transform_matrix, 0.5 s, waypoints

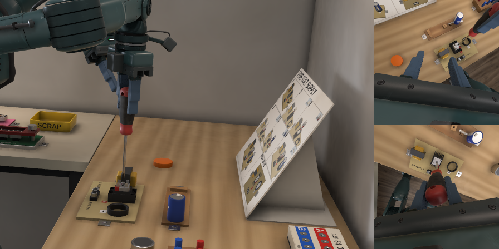R 409 -56 1036, 0 0 -100, 51 -86 -1, 32. L 396 105 1049, 46 -46 -76, -71 -70 0, 50. Base. Camera 425 -1329 1346, 8 96 -26, 99 -7 7
right matrix: 0.858 0.513 -0.004 0.409 0.513 -0.858 0.004 -0.056 -0.002 -0.006 -1.000 1.036; gripper: 0.032
left matrix: 0.537 -0.710 0.455 0.396 -0.542 -0.704 -0.458 0.105 0.646 -0.001 -0.763 1.049; gripper: 0.050
base: 0.000 0.000 0.000

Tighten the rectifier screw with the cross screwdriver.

right matrix: 0.892 0.452 -0.003 0.409 0.452 -0.892 0.005 -0.056 -0.001 -0.006 -1.000 1.025; gripper: 0.020
left matrix: 0.537 -0.710 0.456 0.396 -0.542 -0.705 -0.458 0.105 0.646 -0.001 -0.763 1.049
